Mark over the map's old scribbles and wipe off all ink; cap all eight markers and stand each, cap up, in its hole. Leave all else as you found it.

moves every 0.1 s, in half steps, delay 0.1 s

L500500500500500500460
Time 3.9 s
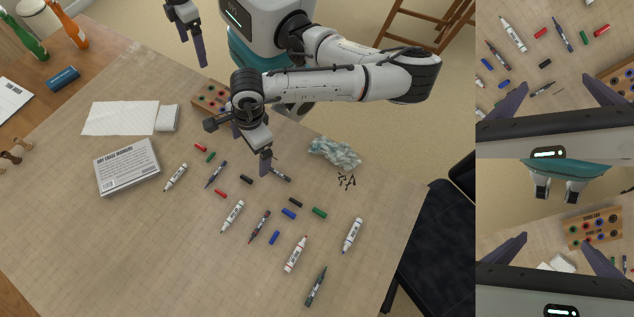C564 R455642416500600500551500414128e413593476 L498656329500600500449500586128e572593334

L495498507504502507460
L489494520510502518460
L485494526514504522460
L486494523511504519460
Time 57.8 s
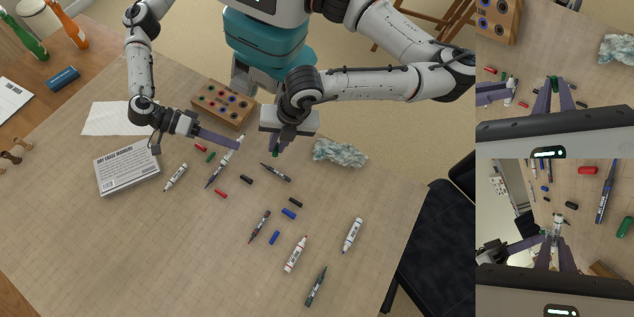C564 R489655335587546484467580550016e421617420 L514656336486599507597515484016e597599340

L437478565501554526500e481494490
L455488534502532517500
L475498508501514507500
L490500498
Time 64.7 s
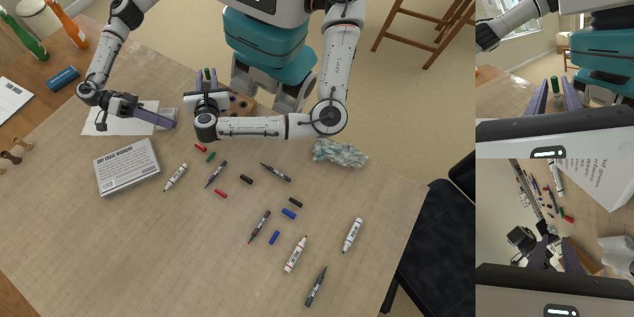C564 R440659357592527470496580560032e401626448 L465652404492524597600499509032e545631339

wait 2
R501504489499502511500 L500490494
R502510475497504527500 L501478486499500498500
R503514458498504547500 L506470471493500495500e504468486
R501518443497504564500 L512470453488500489500e506454482
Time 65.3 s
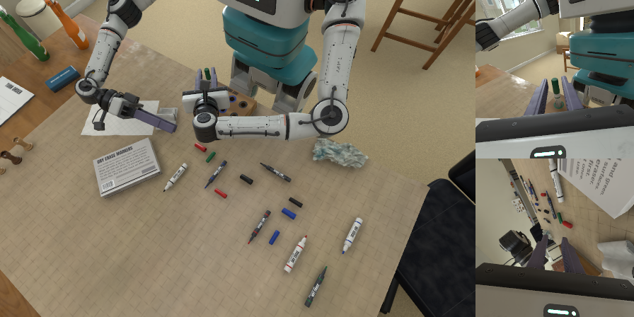C564 R440660353586539468486579560032e400624447 L465649402492525596600499509032e545630338

R499520435496502572500 L520488432475498477500e507442481
R495520433499500575500 L530514413460496466500e507432481
R492518433502498578500 L539534395445492458500e508422482
R493516434504496578500 L545542381437488454500e507420486
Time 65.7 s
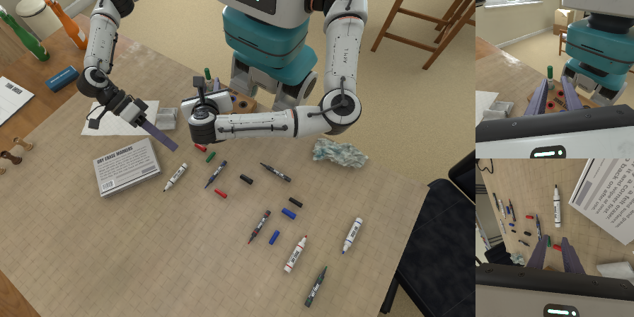C564 R440665339554578468447561559032e402608438 L470648385497548587597482514032e547618334

R492514436509496577500 L547544374432482455500e508424491
R490512437510494576500 L547544372429478458500e510432494
R490514445509494566500 L547542372428474462500e511440498
R493516458509496550500 L546540370427470468500e513448499
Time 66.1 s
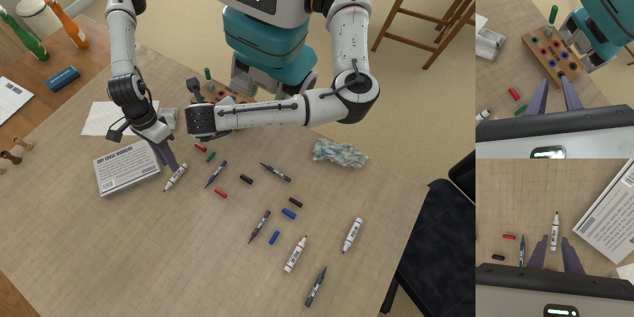C564 R438668325505597475421519558032e422594419 L480658358508584553584466542032e549602332

R496518477506498532500 L543536373427470474500e513454502
R499518490503500513500 L540534381430472481500
L535534393436474487500
R500504500500500500500 L531534407445478492500
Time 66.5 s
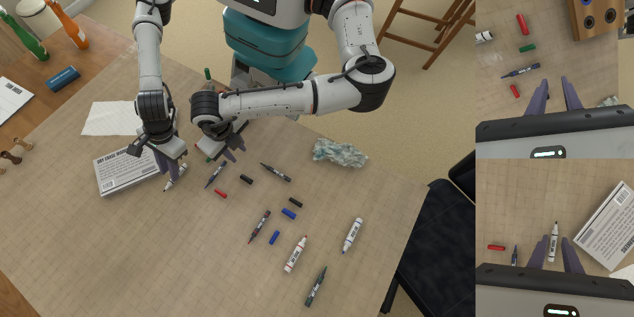C564 R437671321486597479418501557032e440597409 L489665331517598507565483574032e552592332

L520530440465486496500
L509522474483494499500
L502512493
L500504500497500500500
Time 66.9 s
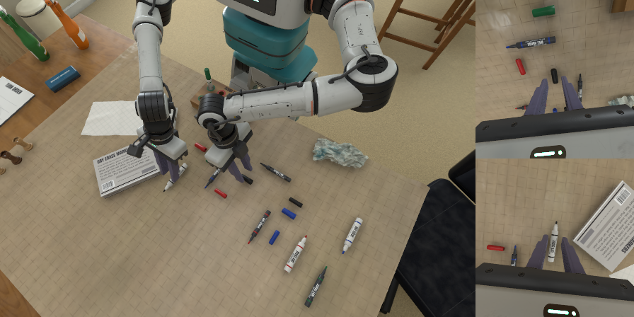C564 R437671321486597479418500557032e440597409 L493671320520597486557500582032e553592332

hold
hold
R502522499 L500522500
R503542500 L502542499
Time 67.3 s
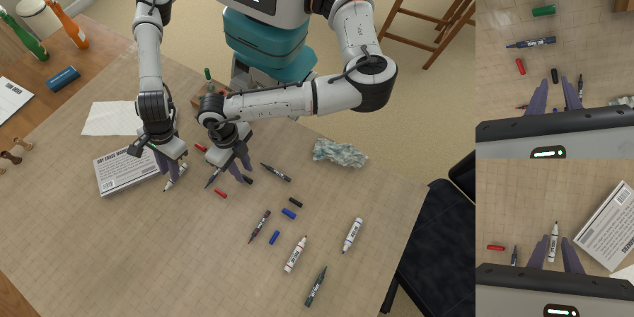C564 R437672321486597479418501557032e440597409 L493672320520597485557500582032e553592332

R503544500 L502544499e492512499
R500534500 L500534500e494508500
R500518500 L500516500
L500506500
